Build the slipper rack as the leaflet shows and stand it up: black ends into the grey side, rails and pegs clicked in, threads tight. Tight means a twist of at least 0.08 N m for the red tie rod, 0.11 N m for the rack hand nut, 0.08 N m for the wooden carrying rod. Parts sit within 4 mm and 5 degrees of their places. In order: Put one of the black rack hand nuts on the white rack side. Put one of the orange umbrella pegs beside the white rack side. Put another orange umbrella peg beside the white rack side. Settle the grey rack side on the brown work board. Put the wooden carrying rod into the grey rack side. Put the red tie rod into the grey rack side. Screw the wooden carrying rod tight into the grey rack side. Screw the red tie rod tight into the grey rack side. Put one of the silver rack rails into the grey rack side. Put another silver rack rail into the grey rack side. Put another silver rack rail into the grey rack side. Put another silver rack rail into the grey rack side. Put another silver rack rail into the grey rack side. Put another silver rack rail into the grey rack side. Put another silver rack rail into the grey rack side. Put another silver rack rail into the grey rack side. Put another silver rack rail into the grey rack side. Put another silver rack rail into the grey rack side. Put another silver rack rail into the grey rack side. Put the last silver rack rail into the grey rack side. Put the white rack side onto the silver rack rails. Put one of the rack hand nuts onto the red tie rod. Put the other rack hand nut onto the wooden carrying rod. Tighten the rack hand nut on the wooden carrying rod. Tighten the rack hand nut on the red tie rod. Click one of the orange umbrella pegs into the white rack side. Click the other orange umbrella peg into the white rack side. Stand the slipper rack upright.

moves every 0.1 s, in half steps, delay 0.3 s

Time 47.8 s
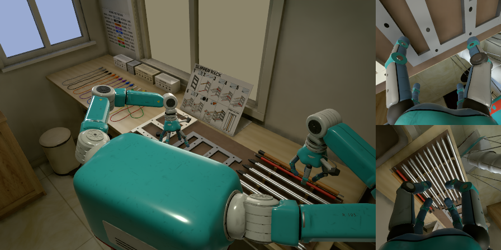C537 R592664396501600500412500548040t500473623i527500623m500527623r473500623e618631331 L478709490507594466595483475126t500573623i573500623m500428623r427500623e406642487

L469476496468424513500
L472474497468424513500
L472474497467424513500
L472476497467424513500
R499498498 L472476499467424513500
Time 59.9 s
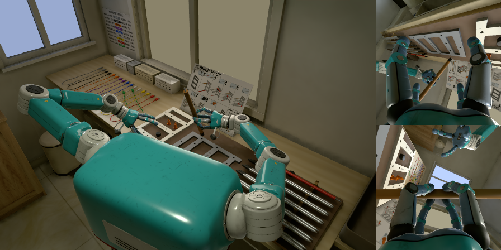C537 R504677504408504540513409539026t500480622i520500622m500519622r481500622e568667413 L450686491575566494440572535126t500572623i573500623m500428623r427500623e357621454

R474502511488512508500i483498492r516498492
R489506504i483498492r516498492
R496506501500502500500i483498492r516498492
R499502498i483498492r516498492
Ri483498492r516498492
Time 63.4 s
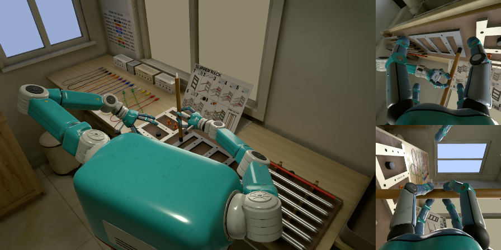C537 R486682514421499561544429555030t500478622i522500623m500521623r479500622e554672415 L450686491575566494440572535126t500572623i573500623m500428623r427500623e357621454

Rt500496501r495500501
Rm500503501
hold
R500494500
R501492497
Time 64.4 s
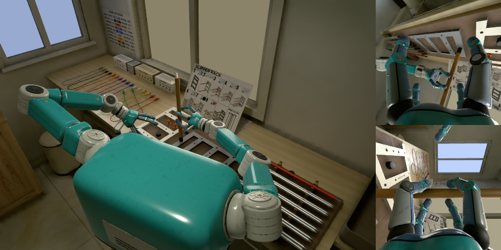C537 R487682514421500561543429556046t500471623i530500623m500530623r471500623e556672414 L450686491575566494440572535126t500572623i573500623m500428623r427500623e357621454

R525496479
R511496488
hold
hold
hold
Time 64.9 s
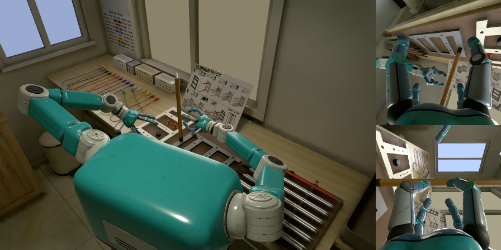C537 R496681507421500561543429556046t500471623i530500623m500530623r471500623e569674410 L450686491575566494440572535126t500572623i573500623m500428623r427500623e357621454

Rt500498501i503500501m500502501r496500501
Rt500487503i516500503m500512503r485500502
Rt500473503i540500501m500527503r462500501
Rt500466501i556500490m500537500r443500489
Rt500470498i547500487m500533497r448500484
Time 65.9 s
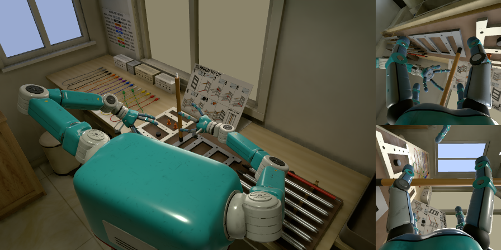C537 R496682507421500561543429556124t500432625i587500616m500569625r411500614e570674409 L450686491575566494440572535126t500572623i573500623m500428623r427500623e357621454

R514500480521486488500t500512500m500489500
R527502468537478479500t500511500m500489500
R534504457548472473500t500509499m500490499
R540504450555466471500t500507500i501500499m500489500
R541506446561464469500t500506500m500489500
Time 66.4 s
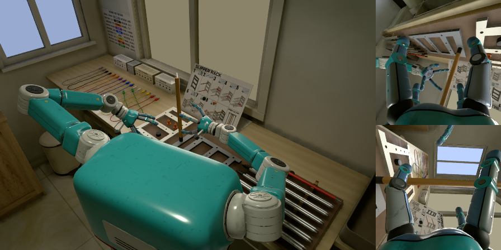C537 R497682505418499557538424552117t500434624i595500610m500565624r404500608e571675408 L450686491575566494440572535126t500572623i573500623m500428623r427500623e357621454

R543506445562464470500t500505500m500488500
R543506445562462472500t500506500m500489500
R545506447562462472500t500507500m500489500
R544506449563462474500t500508500m500488500
R542504450564462476500t500508500m500488500
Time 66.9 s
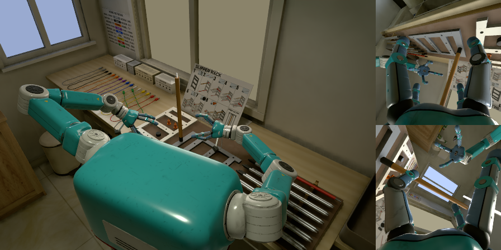C537 R508684491404500529503401510091t500446623i595500609m500550623r404500608e576676405 L450686491575566494440572535126t500572623i573500623m500428623r427500623e357621454

R545506451562460477500t500508500m500488500
R546508455562458477500t500509500m500487500
R545508457561458479500t500512500m500487500
R547508459561456479500t500512500m500494500
R548508460559454480500t500513500m500494500
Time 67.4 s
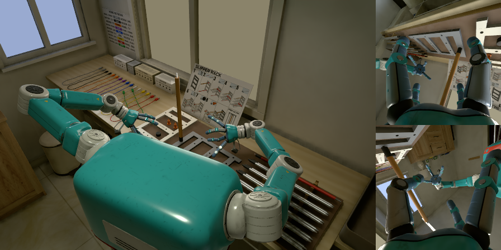C537 R521687477401516497488415449064t500457623i595500610m500534624r404500608e579671406 L450686491575566494440572535126t500572623i573500623m500428623r427500623e357621454

R549508464557454483500t500512500
R550510468556452485500t500503498i501500499m500491497r501500501
R552512472556448485500t500503500m500498500r500500501
R552512474554448486500t500504499m500495498
R555512477551446487500t500510497i499500500m500491496r503500502
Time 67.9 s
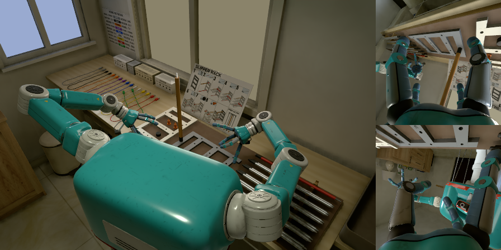C537 R535691466413542474506458410035t500474624i595500610m500523624r404500608e583663407 L450686491575566494440572535126t500572623i573500623m500428623r427500623e357621454

R558514478549444488500t500501500i502500498m500501500r500500501
R559516482549442488500t500500501m500504501
R562516483547440488500t500497502
R564516484545436489500
R566516488543434490500i503500497m500502501r499500499
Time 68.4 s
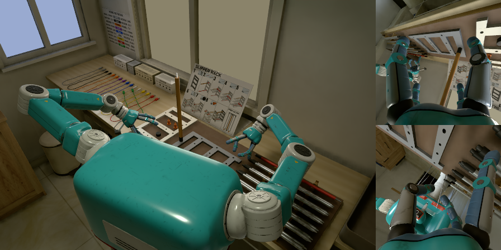C537 R551696459437569463551501414018t500482621i593500612m500514620r406500610e587657406 L450686491575566494440572535126t500572623i573500623m500428623r427500623e357621454

R568518489541432490500i503500497
R571520491539430491500
R573520492535428492500i502500498
R576518493535426492500
R574518494533426493500
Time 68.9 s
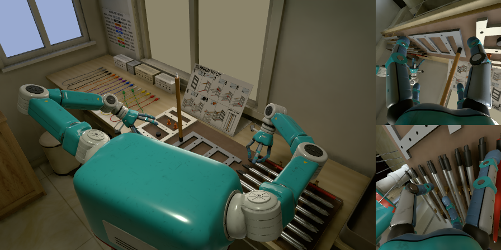C537 R570701456467589468591520464028t500479623i594500610m500521623r404500608e594653401 L450686491575566494440572535126t500572623i573500623m500428623r427500623e357621454

R576520493533424493500
R572520494531430492500i502500498
R564518495527438493500
R546512497520454495500
R529506499511470496500i502500498
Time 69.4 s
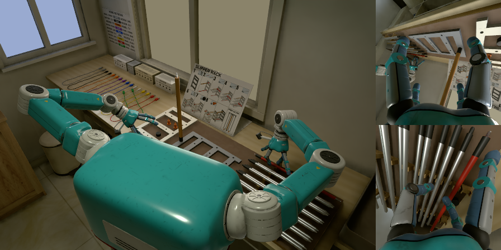C537 R591708455492599485592513537028t500479623i594500611m500521623r404500608e604652391 L450686491575566494440572535126t500572623i573500623m500428623r427500623e357621454

R514502497506484498500
hold
Ri502500498
hold
Ri502500498
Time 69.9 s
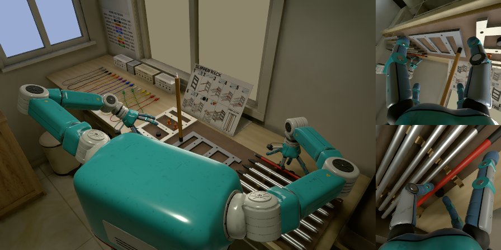C537 R603711455500600500571501571028t500479623i592500612m500521623r404500608e609653383 L450686491575566494440572535126t500572623i573500623m500428623r427500623e357621454

Ri502500498
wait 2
R500506500
R499516498i504500497
R499526498
R499530498
R499528498i503500497
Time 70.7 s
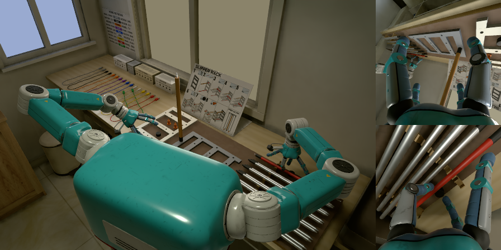C537 R603713455500600500571501571028t500479623i590500614m500521623r404500608e609653383 L450686491575566495440572535126t500572623i573500623m500428623r427500623e357621454

R499520498t500504500i503500497m500496500
R499508498t500505500i503500497m500495500
Rt500505500m500495500
R499502498499500498500t500505500m500494500
Rt500505500m500494500
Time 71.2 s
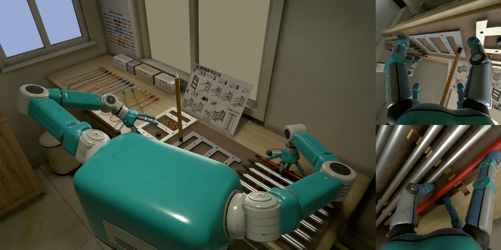C537 R603720455499600500571500571025t500481623i594500610m500520623r403500608e608657383 L450686491575566495440572535126t500572623i573500623m500428623r427500623e357621454

Rt500505500m500494500
Rt500505500m500494500
Rt500501500m500494500
Rt500502499m500498499
Rt500512493i501500500m500483489r502500502
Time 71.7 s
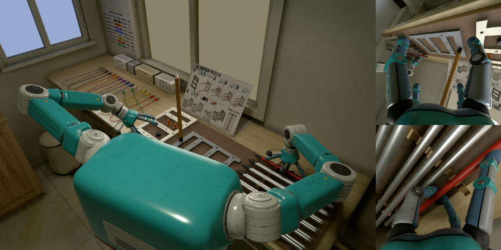C537 R603720455500600500571500571011t500488623i595500610m500512624r403500608e608657383 L450686491575566495440572535126t500572623i573500623m500428623r427500623e357621454

Rt500522485i498500502m500471476r503500503
Rt500528479i495500504m500464466r505500504
R499498498t500526479m500465467
R499488498t500526480m500465468
R500478500i495500504
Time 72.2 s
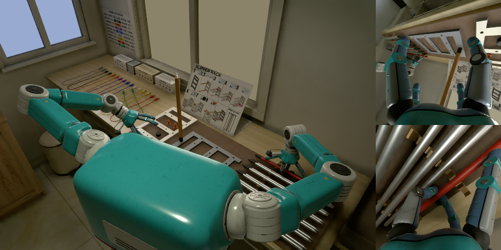C537 R603720455500600500571500571006t500490623i596500609m500509623r403500608e608657383 L450686491575566494440572535126t500572623i573500623m500428623r427500623e357621454

R500468500
R500464500
R498466501
R497472499
R499482498
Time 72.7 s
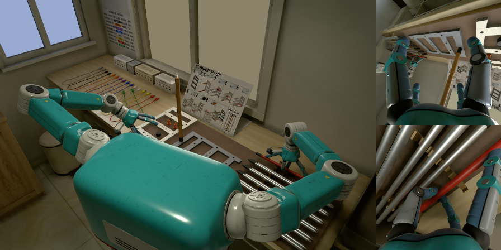C537 R603716455500600500571500571005t500491622i596500609m500509623r403500607e608655383 L450686491575566494440572535126t500572623i573500623m500428623r427500623e357621454

hold
hold
hold
R487490498492512509500
R469484496486524520500
R456478496480534528500
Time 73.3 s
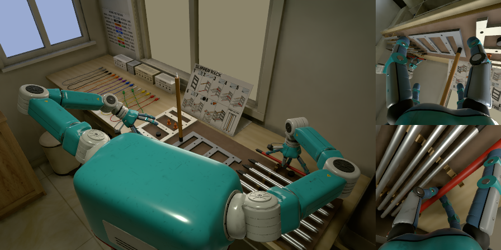C537 R603711455500600500571500571005t500491622i596500609m500509623r403500607e609652383 L450686491575566494440572535126t500572623i573500623m500428623r427500623e357621454

R450474496476542534500
R446472497472548537500
R444472496469548540500
R444474498469548538500
R443476500469548538500
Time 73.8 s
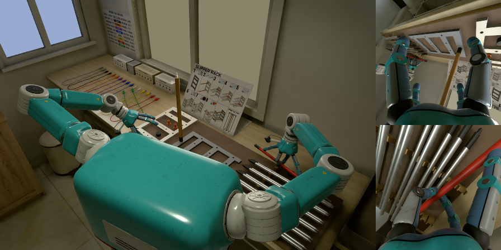C537 R594707454479597488583525549005t500491622i596500609m500509623r403500607e606653388 L450686491575566495440572535126t500572623i573500623m500428623r427500623e357621454

R444474502469548538500
R444474504467548539500
R447474505464548538500
R446476508464546538500
R446474510462546538500
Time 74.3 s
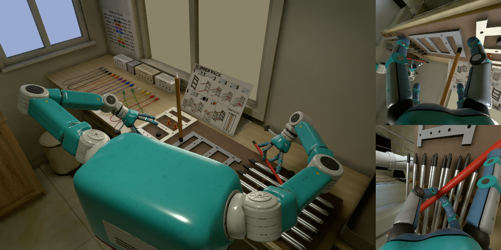C537 R578700454438576481578563497005t500491622i596500609m500509623r403500607e602658391 L450686491575566494440572535126t500572623i573500623m500428623r427500623e357621454

R446472510460546539500
R448472514460546539500
R448472516458546538500
R446472516456546538500
R444470517456546538500
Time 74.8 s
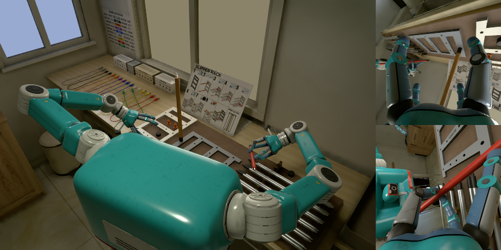C537 R562693456410543494539573444005t500491622i596500609m500509623r403500607e602667387 L450686491575566494440572535126t500572623i573500623m500428623r427500623e357621454

R446470516454546539500
R447470518452544540500
R449470517453542537500
R452474514457540534500
R461482511465532529500
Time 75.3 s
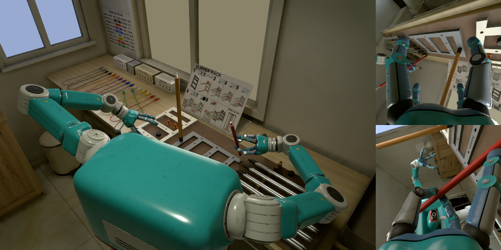C537 R547685462404513525484546413005t500491622i596500609m500509623r403500607e604677376 L450686491575566494440572535126t500572623i573500623m500428623r427500623e357621454

R473494507475522521500
R485502505487512511500
R494508500495506504500
R497506499
hold
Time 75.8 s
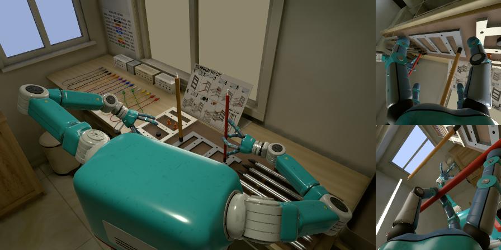C537 R536680466415500552448503415005t500491622i596500609m500509623r403500607e605680370 L450686491575566494440572535126t500572623i573500623m500428623r427500623e357621454

R500500500
hold
hold
hold
hold
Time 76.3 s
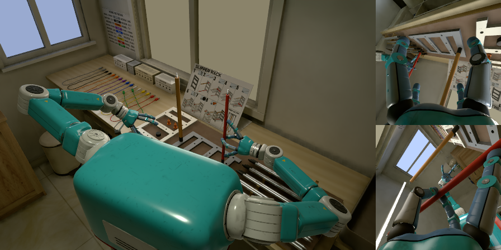C537 R535682466416500554446500416005t500491622i596500609m500509623r403500607e605681369 L450686491575566494440572535126t500572623i573500623m500428623r427500623e357621454

R494504496
R491512492
R494512494
R497510497
R499510498
R499508498
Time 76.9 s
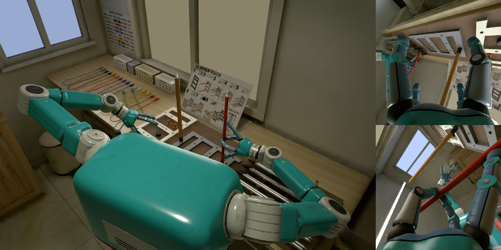C537 R534684466416500554446500416005t500491622i596500609m500509623r403500607e604683369 L450686491575566495440572535126t500572623i573500623m500428623r427500623e357621454

R499506498
R499508498
hold
hold
Rt500514491i498500502m500479486r503500503
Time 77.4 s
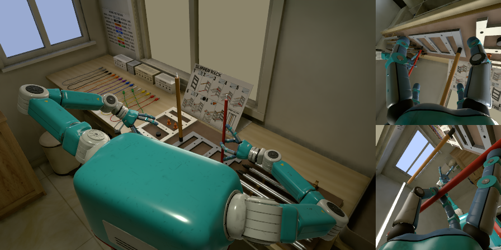C537 R534687466416500554446500416005t500491622i596500609m500509623r403500608e603685368 L450686491575566494440572535126t500572623i573500623m500428623r427500623e357621454

Rt500501500i501500500m500499500r501500500
Rt500498500m500501500r501500500
Rt500498500m500503500
Rt500497499i498500501m500503499
Rt500495499i498500501m500506499r498500499
Rt500495500i498500501r499500500
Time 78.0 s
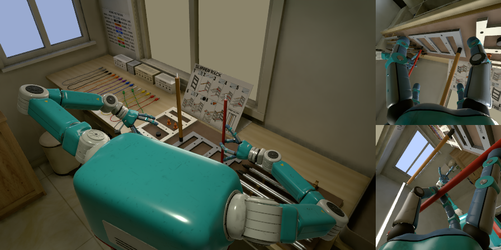C537 R534687466416500554446500416008t500489623i596500609m500511624r404500608e603685368 L450686491575566495440572535126t500572623i573500623m500428623r427500623e357621454

Rt500497500i498500502
Ri503500497r500500501
hold
Ri503500496
R497492499
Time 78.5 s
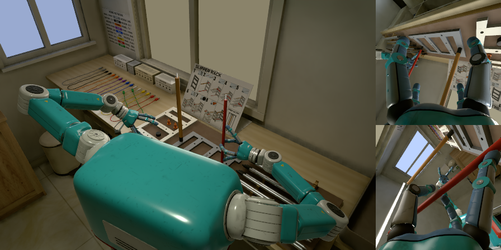C537 R534688465416501554446500416020t500483623i594500611m500517623r404500608e603685368 L450686491575566494440572535126t500572623i573500623m500428623r427500623e357621454

R503492497i503500496r501500501
R510492492i503500496r502500501
R521492482i503500497r499500499
R536492475i502500498
R538494474
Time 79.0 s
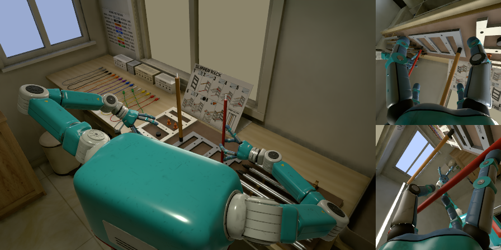C537 R534687465416500554446500416021t500483623i595500610m500517623r405500609e603684368 L450686491575566494440572535126t500572623i573500623m500428623r427500623e357621454

R527494480i502500498
R517496488i502500498
R506498494
Ri502500498
hold
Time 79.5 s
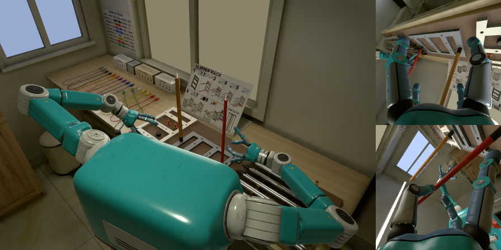C537 R542686460416500554446500416021t500483623i594500611m500517623r404500608e607683361 L450686491575566495440572535126t500572623i573500623m500428623r427500623e357621454

Ri502500498
Rt500497502i501500499m500503502r501500501
Rt500484505i496500503m500516505r507500505
Rt500465505i488500507m500536505r515500510
Rt500454501i483500510m500548500r520500513
Rt500459496i485500507m500542496r518500510
Rt500474494
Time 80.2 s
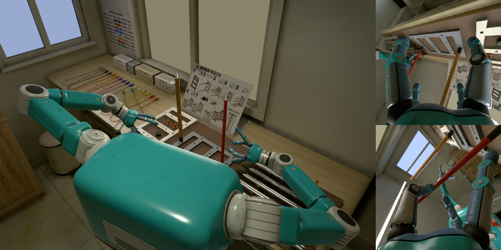C537 R543686459416500554446500416028t500479625i592500613m500521625r405500609e607683360 L450686491575566494440572535126t500572623i573500623m500428623r427500623e357621454

Ri497500500
Rt500495498m500505498
hold
Rt500500501
R503482501506494494500t500512501i491500500m500492500r509500501 L503484503499500503500t500491500i491500500m500509500r509500500
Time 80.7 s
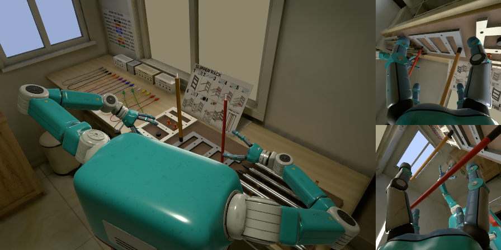C537 R543686459416500554446500416126t500428623i572500623m500570624r426500622e607683360 L450686491575566494440572535126t500572623i573500623m500428623r427500623e357621454

R508456504516486486500t500513500i488500500m500488500r513500500 L513458513496500508500t500487500i487500500m500513500r513500500
R510430511528476476500i488500500m500489500r512500500 L522432522496498514500t500488500i488500500m500512500r512500500
R510410518537466466500t500507499i489500499m500490499r510500499 L529410528494496521500t500492500i489500500m500511500r511500500
R507396521546462461500t500506500i489500500m500490500r511500500 L533398529494496525500t500494500i489500500m500511500r512500500
R503392522550460462500t500506500i488500500m500489500r512500500 L539392529494494527500t500495500i488500500m500512500r512500500
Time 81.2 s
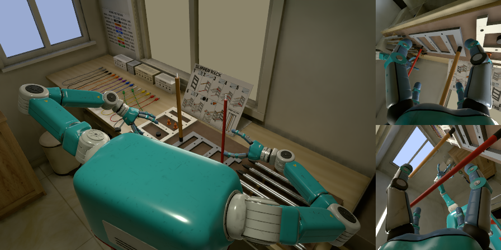C537 R544682460413501550450508414117t500435624i565500624m500566624r434500624e608680363 L451682492574567493438571534117t500565623i565500624m500435624r435500623e358621454

R500394523552458461500t500506500i488500500m500488500r512500500 L543388528497490528500t500495500i489500500m500511500r511500500e563468548
R493398523555458462500t500507500i488500500m500489500r512500500 L544388525498488532500t500494500i489500500m500512500r512500500
R488408521555458464500t500507500i488500500m500489500r512500500 L546390522499486534500t500493500i488500500m500512500r512500500
R485418518556456466500t500508500i488500500m500488500r512500500 L548394524499484534500t500492500i488500500m500512500r512500500
R481430513556454466500t500508500i488500500m500488500r512500500 L556402529500482538500t500491500i488500500m500512500r512500500
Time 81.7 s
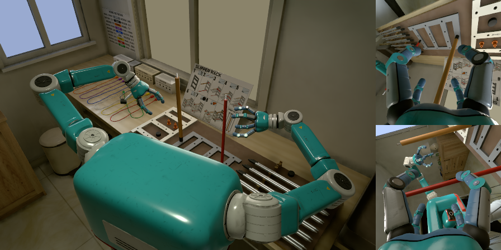C537 R545655465404518521493557418091t500445623i549500623m500550623r451500623e606661384 L461655500556582493421556527089t500554623i549500623m500451623r451500623e369615465

R477444508554454467500t500509500i488500500m500488500r512500500 L565416535500480542500t500491500i488500500m500512500r512500500
R477456501552454467500t500512500i488500500m500487500r512500500 L567436536500480542500t500488500i487500500m500513500r512500500
R477466495552452467500t500512500i488500500m500487500r512500500 L565458535501480540500t500488500i494500500m500506500r506500500e657460495
R478476491550450468500t500512500i495500500m500489500r505500500 L550478527502484531500t500488500i494500500m500506500r506500500e630472483
R477480489548446469500t500512500i494500500m500494500r506500500 L531488517502488518500t500488500e585486484
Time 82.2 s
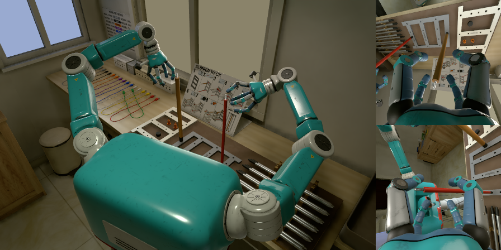C537 R541635469411545497543584466064t500457623i533500623m500534624r467500623e593639404 L475628508524597498404524512061t500543623i533500623m500468623r467500623e402601476

R480484490544444468500t500512500m500496500r504500500 L513496508501494508500t500494498i487500496m500513496r513500496e544496491
R480484492544444468500t500506498i489500496m500489496r511500496e465442508 L501498504501498504500t500497500i498500500m500501500r501500500
R484486491543444471500t500515493i475500487m500475487r526500487e474436498 Lt500494498i491500497m500508497r508500497
R489486491538442470500t500522486i466500476m500466476r534500476e470436493 Lt500486495i484500492m500516492r516500492
R489486493538438468500t500500501i501500501m500502501r498500501e466438495 Lt500499500i500500499m500499500r500500499
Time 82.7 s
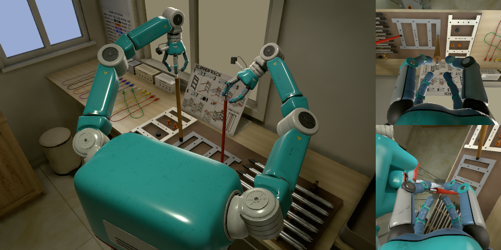C537 R537630467434573486567567532033t500475623i522500623m500521624r478500623e580624411 L486623515500600499400500499034t500526623i523500623m500478623r477500623e432594474

R489484498534436469500t500493505i513500507m500514506r486500507e466448493 Lt500503502i508500503m500492503r493500503
R492480496532436470500t500491507i515500507r486500507e468448492 Li513500505m500487505r487500505
R495482498530436469500t500496503i510500504e470450491
R497482499526438470500e473456490
R496482499518444473500t500501499e476470491
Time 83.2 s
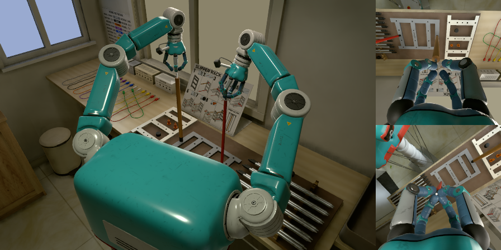C537 R534627466467594488546527584013t500483621i510500619m500510620r490500619e572607409 L486623515500600500400500499022t500520622i515500620m500485621r485500620e432595474

R498484501514456478500t500501499
R498488501508472487500
R499492498504486492500
hold
hold
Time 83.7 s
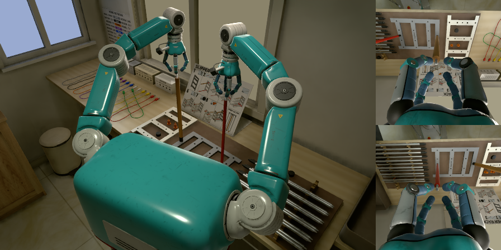C537 R534623466497600498499502600026t500480623i520500623m500520623r480500623e565597407 L486623515500600500400500499033t500523623i523500623m500477623r477500623e432595474

hold
hold
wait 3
R496506495 L502504493
R494514494 L503514490
R496522493 L504524492
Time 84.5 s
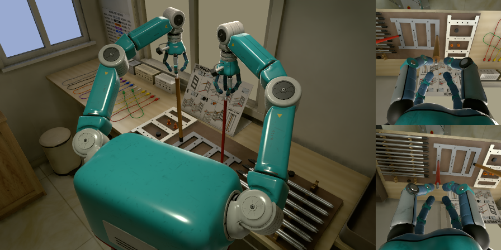C537 R534623466500600500493500600026t500480623i520500623m500520623r480500623e564597407 L486623515500600500400500499033t500523623i523500623m500477623r477500623e432595474

R496528495 L502530493
R499530496 L501534496
R499530496 L499532496
R499524496 L499526498
R499516498t500504500i496500500m500496500r505500500 L499518498t500495500i496500500m500504500r504500500
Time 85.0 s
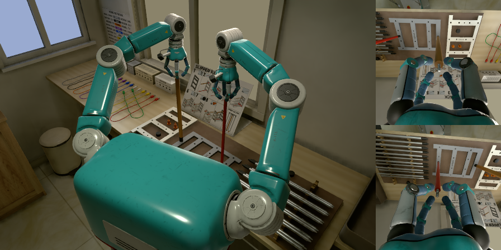C537 R533629465500600500493500600026t500480623i520500623m500520623r480500623e568599407 L487629514500600500400500499033t500523623i523500623m500477623r477500623e430596475

R499506498i495500500 Lm500505500
Rt500505500m500495500r506500500 Lt500494500i496500500r504500500
Rt500505500i495500500m500495500r506500500 Lt500494500i495500500m500505500r505500500
Rt500504500i495500500m500495500r506500500 Lt500495500i495500500m500505500r505500500
Rt500505500i495500500m500495500r506500500 L499498498t500499500m500505500
